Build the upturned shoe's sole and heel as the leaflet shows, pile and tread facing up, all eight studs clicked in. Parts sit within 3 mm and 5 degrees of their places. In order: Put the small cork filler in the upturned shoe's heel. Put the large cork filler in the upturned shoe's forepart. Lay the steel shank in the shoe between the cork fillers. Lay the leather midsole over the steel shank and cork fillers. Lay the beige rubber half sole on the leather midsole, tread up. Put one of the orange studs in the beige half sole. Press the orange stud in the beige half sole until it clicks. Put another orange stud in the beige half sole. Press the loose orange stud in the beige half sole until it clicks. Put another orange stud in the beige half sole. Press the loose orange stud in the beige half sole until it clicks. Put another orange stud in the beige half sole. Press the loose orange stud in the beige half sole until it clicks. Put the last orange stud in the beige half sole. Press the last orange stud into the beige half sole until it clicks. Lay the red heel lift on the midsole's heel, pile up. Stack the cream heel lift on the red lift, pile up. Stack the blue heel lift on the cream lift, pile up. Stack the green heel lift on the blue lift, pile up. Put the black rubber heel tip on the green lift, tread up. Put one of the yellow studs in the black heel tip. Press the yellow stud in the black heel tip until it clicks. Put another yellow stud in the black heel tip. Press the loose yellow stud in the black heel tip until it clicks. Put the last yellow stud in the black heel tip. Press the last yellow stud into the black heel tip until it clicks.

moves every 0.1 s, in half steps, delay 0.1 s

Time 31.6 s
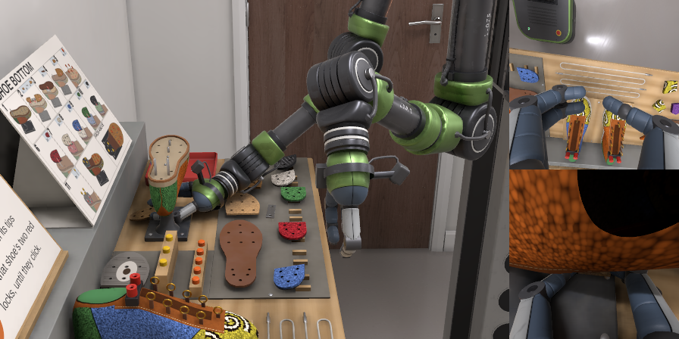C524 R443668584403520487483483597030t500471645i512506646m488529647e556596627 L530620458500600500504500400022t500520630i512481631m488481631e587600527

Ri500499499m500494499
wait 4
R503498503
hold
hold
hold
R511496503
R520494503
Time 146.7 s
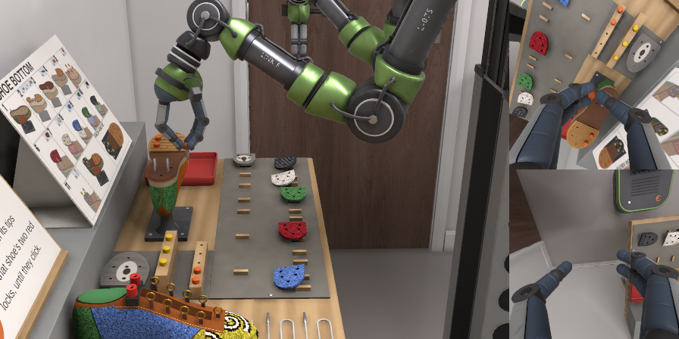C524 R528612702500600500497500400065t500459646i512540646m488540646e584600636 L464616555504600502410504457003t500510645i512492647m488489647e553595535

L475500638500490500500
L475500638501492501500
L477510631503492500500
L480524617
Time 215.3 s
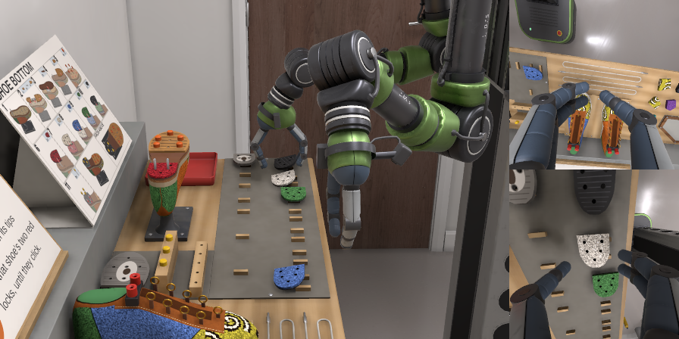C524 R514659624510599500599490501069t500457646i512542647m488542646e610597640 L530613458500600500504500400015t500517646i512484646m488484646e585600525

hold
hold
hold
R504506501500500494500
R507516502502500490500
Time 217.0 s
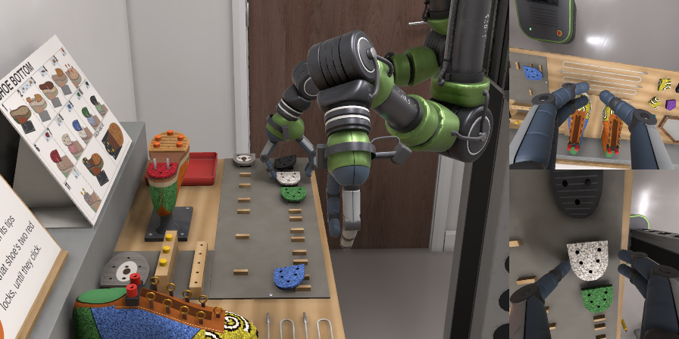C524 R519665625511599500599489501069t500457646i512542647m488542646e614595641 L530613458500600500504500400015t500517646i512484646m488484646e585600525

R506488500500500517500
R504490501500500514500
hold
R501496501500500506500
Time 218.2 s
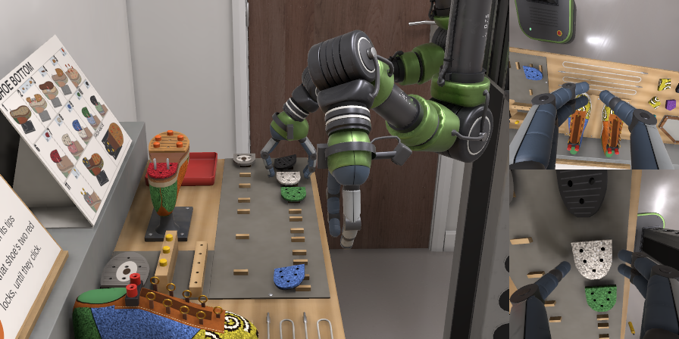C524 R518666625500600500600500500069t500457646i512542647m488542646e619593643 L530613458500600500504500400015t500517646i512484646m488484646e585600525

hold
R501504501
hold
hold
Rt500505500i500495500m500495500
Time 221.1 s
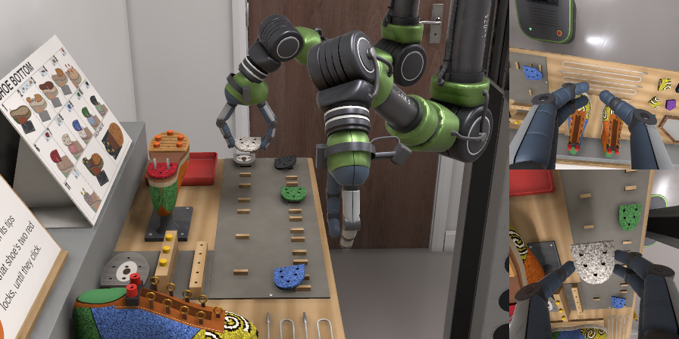C524 R493630588500600500600500500053t500465645i512535647m488534647e582600634 L530613458500600500504500400015t500517646i512484646m488484646e585600525

R401452412
R390472420
R380488430
R375498437
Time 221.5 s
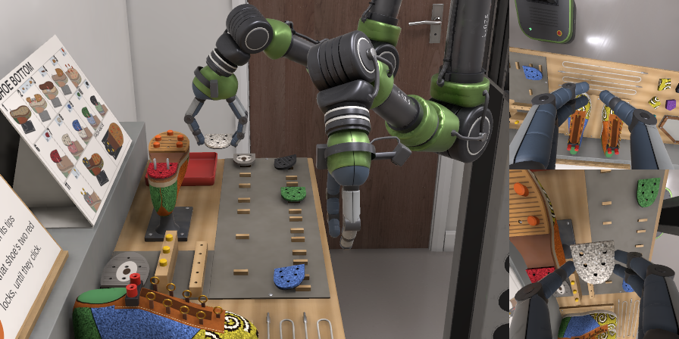C524 R477623573501600501600499500053t500465645i512535647m488534647e563597621 L530613458500600500504500400015t500517646i512484646m488484646e585600525

R375504443
R386506451
R407506462
R437504475
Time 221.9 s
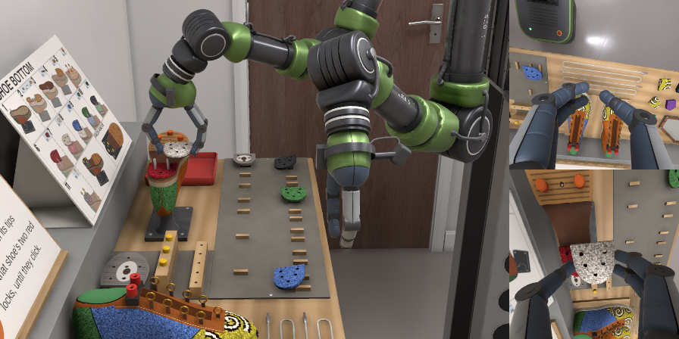C524 R457624564501600501600499500053t500465645i512535647m488534647e546589610 L530613458500600500504500400015t500517646i512484646m488484646e585600525

hold
R489500497
hold
hold
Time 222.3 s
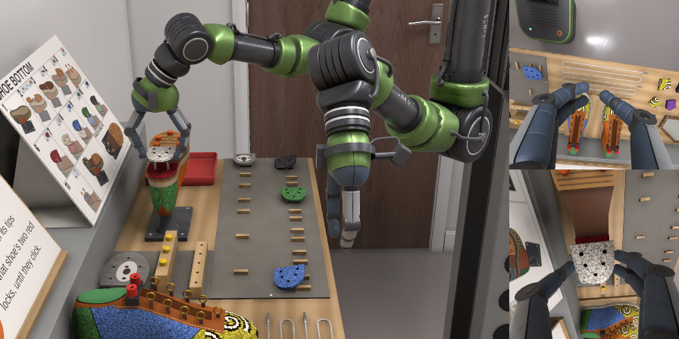C524 R451624561501600500600499500053t500465645i512535647m488534647e540585607 L530613458500600500504500400015t500517646i512484646m488484646e585600525

hold
R501502504499500499500
R501504504497502497500
R501506504
R503508503
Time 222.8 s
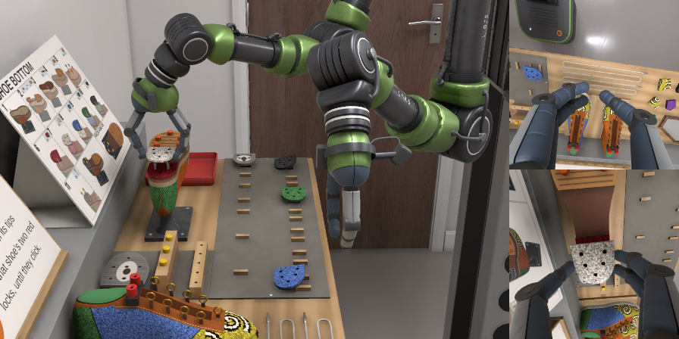C524 R451625561501600500600499500053t500465645i512535647m488534647e540585607 L530613458500600500504500400015t500517646i512484646m488484646e585600525

R503508503
R503510503
R501508501
hold
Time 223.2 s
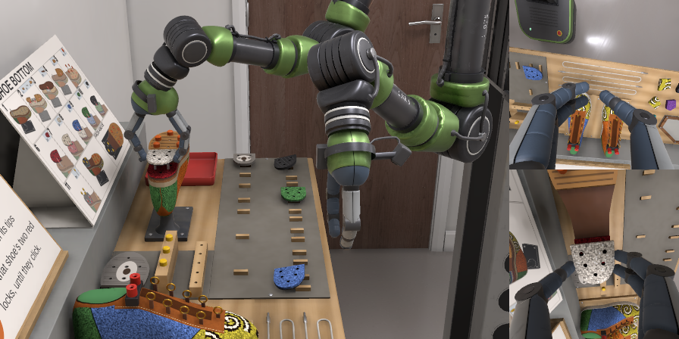C524 R451626561502600499600498499053t500465645i512535647m488534647e540585607 L530613458500600500504500400015t500517646i512484646m488484646e585600525

R501502501
R503502503
hold
hold
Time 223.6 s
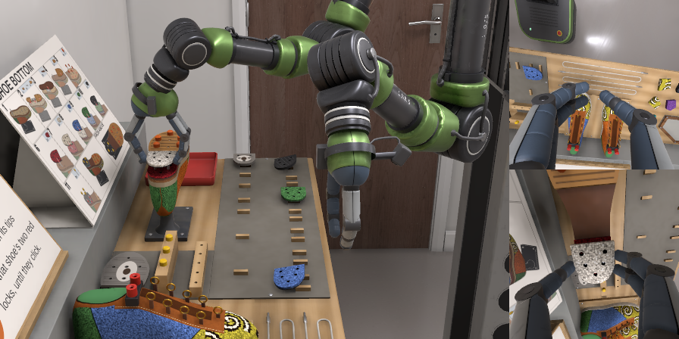C524 R451627561502600499600498499053t500465645i512536647m488534647e540585607 L530613458500600500504500400015t500517646i512484646m488484646e585600525

R501500501
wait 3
R501506501
R501516501
R503522503
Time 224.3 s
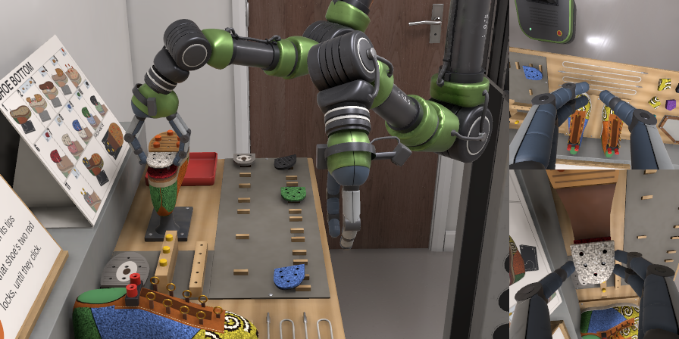C524 R451628561502600499600498499053t500465645i512536647m488534647e540585607 L530613458500600500504500400015t500517646i512484646m488484646e585600525

R503524503
hold
hold
hold
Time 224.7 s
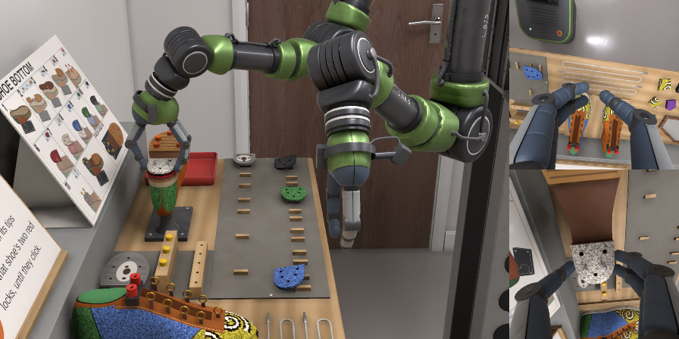C524 R451631561502600499600498499053t500465645i512536647m488534647e540585608 L530613458500600500504500400015t500517646i512484646m488484646e585600525

hold
Rt500502500i500498500m500498500
Rt500501500i500500501m500500501
Rt500498500i500502500m500502500
Rt500497500i500503500m500503500
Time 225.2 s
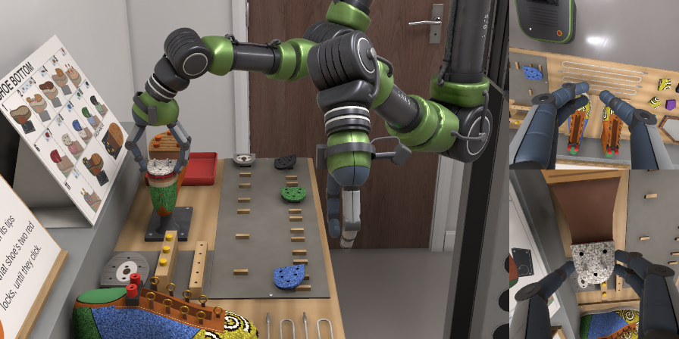C524 R451631561502600499600498499055t500464645i512537647m488535647e540585608 L530613458500600500504500400015t500517646i512484646m488484646e585600525

Rt500496500i500504499m500504499
Rt500493500i500506500m500507500
Ri500504500
Rt500496500m500504500
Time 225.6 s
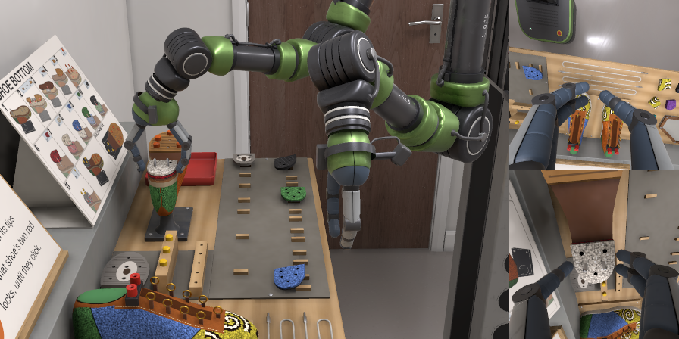C524 R451631561502600499600498499065t500459645i512541647m488540647e540585608 L530613458500600500504500400015t500517646i512484646m488484646e585600525

hold
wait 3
R501482501
R501454501
R516428496
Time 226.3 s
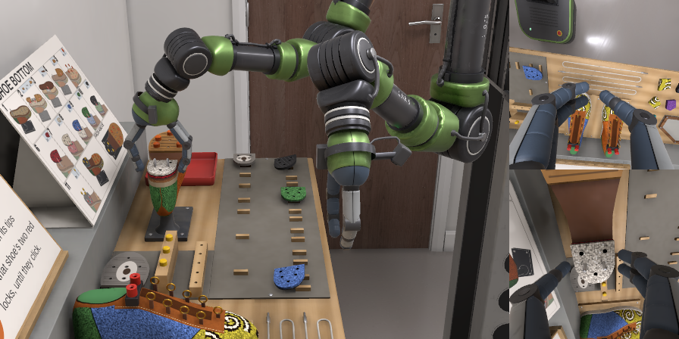C524 R451631561502600499600498499069t500457645i512542647m488543647e540585608 L530613458500600500504500400015t500517646i512484646m488484646e585600525

R537416489500502500500
R571428479500502497500
R601456469
R622484463501504496500
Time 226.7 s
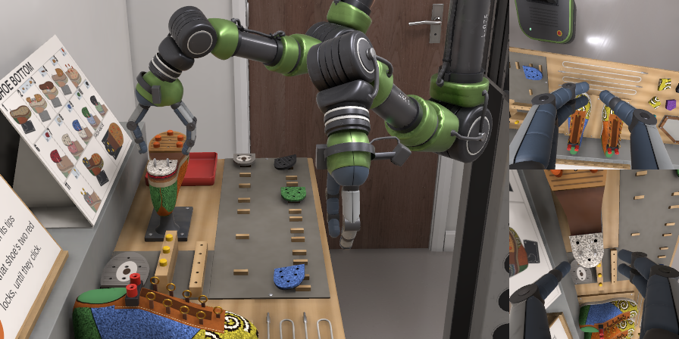C524 R455620560502600499600498499069t500457645i512542647m488543647e542585607 L530613458500600500504500400015t500517646i512484646m488484646e585600525

R632500456501504496500
R630512450503504494500
R624524441502504493500
R616540433
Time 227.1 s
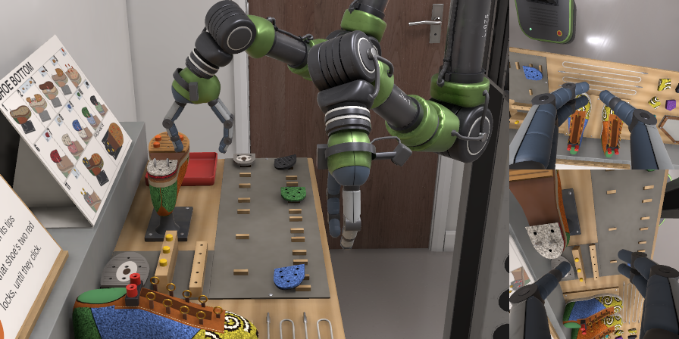C524 R475618553503600499600497497069t500457645i512542647m488543647e552590607 L530613458500600500504500400015t500517646i512484646m488484646e585600525

R605552424500504494500
R595562417500504494500
R586568414
R582572409501502496500
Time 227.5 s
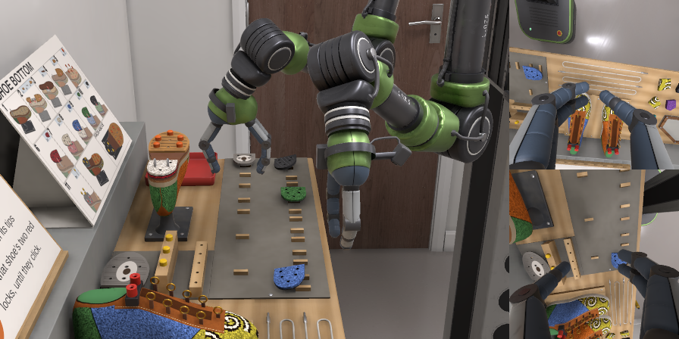C524 R492626541506600500600494494069t500457645i512542647m488543647e559592605 L530613458500600500504500400015t500517646i512484646m488484646e585600525

R581574411501502496500
R576580415500504494500
R572588422
R559600435
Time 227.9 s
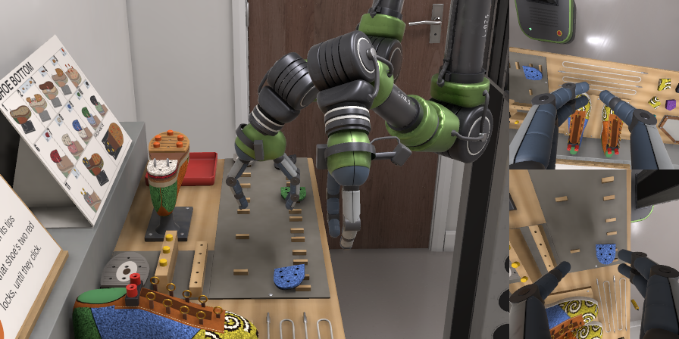C524 R505638527509600501599491493069t500457645i512542647m488543647e562590599 L530613458500600500504500400015t500517646i512484646m488484646e585600525

R546612453499502499500
R529608472499502499500
R516592488
R507564496
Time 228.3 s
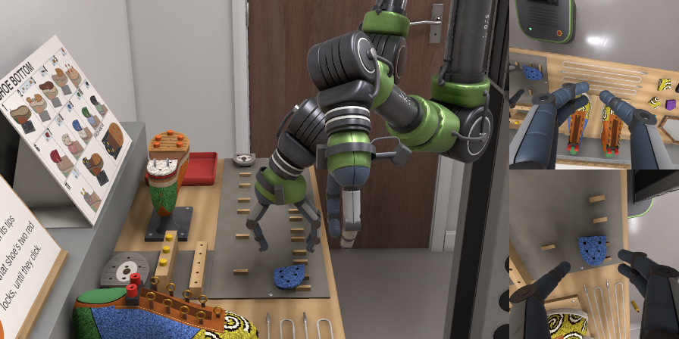C524 R513655518510599501599490491069t500457645i512542647m488543647e563588593 L530613458500600500504500400015t500517646i512484646m488484646e585600525

R504536501
hold
hold
hold
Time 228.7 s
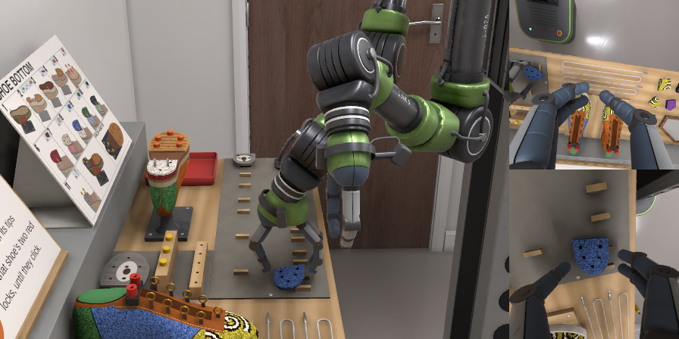C524 R513663517511599501599489491069t500457645i512542647m488543647e562586591 L530613458500600500504500400015t500517646i512484646m488484646e585600525

hold
R499508504499500496500
R499518504497500491500
R503524503496500490500
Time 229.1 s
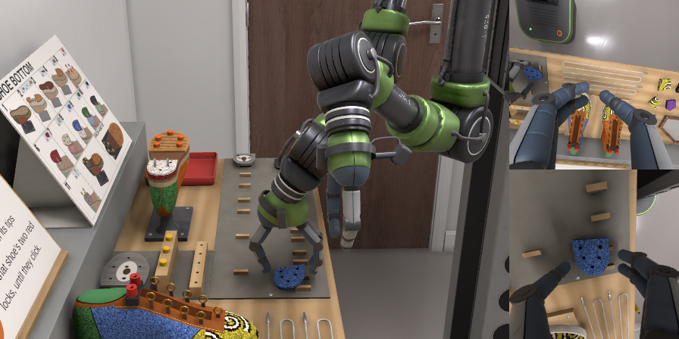C524 R513664517511599500599489491069t500457645i512542647m488543647e562586591 L530613458500600500504500400015t500517646i512484646m488484646e585600525

R513524502
R523516500
R533510499
R537502498
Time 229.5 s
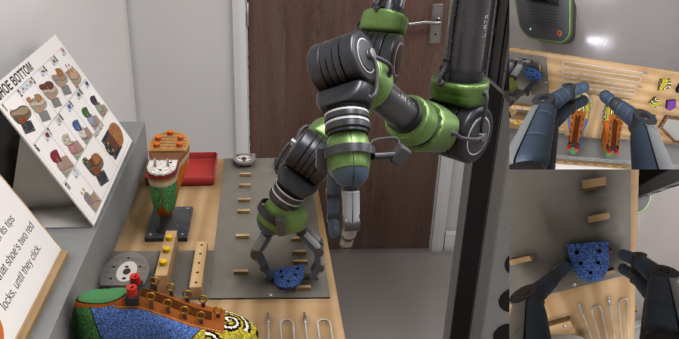C524 R515667517515599499598485491069t500456645i512542647m488543647e561586591 L530613458500600500504500400015t500517646i512484646m488484646e585600525

R535500499
R521492502500500503500
R506486503500500506500
R497482503501500510500
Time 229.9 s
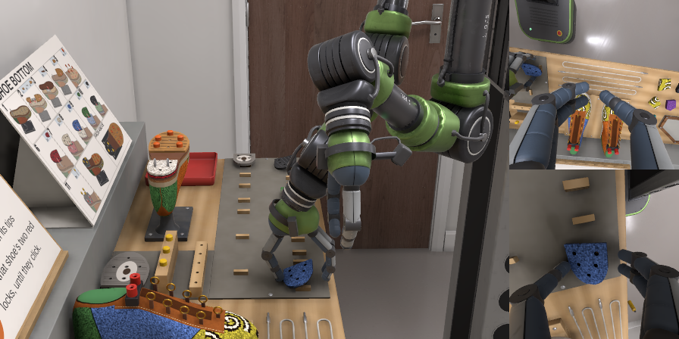C524 R520667517514599499599486491070t500456645i512542647m488543647e564587592 L530613458500600500504500400015t500517646i512484646m488484646e585600525

R499482501501500513500
R501484501501500516500
R504486501501500516500
R504486501501500516500
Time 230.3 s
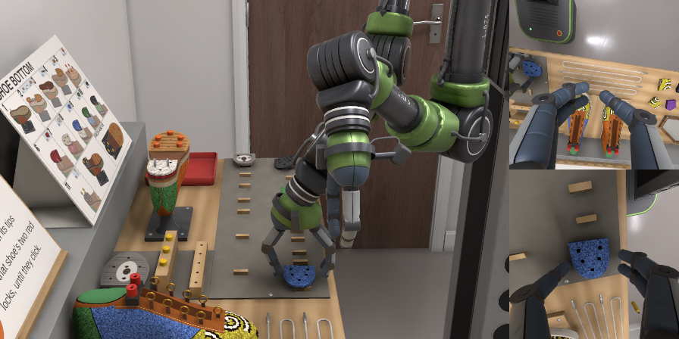C524 R519665517508600499599492491069t500456645i512542647m488543647e565588593 L530613458500600500504500400015t500517646i512484646m488484646e585600525

R504488501503500514500
hold
R503494500500500506500
R501498501
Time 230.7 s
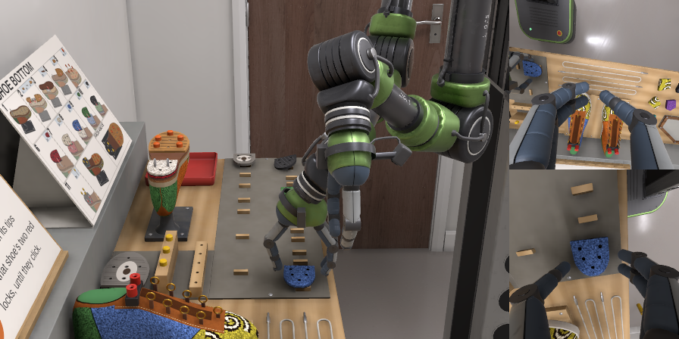C524 R519663517501600501600499491069t500456645i512542647m488543647e567589594 L530613458500600500504500400015t500517646i512484646m488484646e585600525

hold
hold
hold
R499510504500496500500
R496520504500494500500
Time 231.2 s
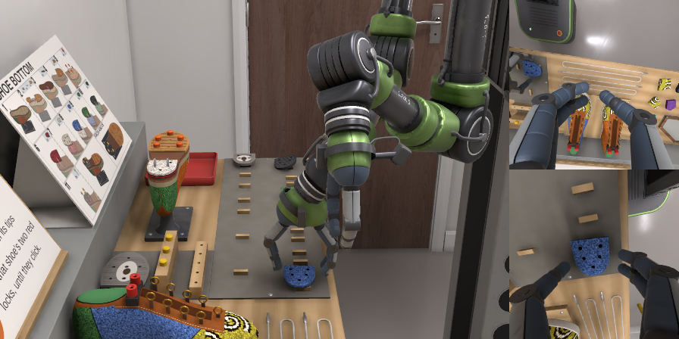C524 R519663517500600500600500491069t500456645i512542647m488543647e568589594 L530613458500600500504500400015t500517646i512484646m488484646e585600525

R494530506500494500500
R497528503
R500522503
hold
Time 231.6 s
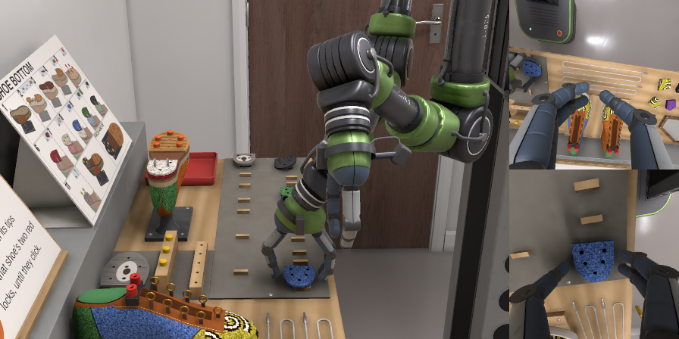C524 R518668517500600500600500494069t500456645i512542647m488543647e567589594 L530613458500600500504500400015t500517646i512484646m488484646e585600525

hold
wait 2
Rt500505500i500495500m500495500
hold
Rt500505500
